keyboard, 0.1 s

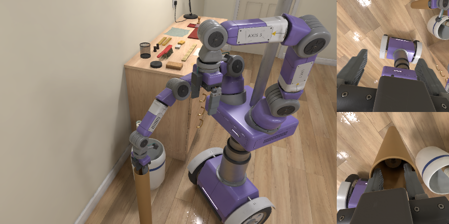R -125 974 777, 0 100 0, -72 0 69, 42. L 122 434 629, 0 100 0, -43 0 90, 94. Camera 1604, 1 60 80, 100 -1 0

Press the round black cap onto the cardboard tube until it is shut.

R> r16 w2
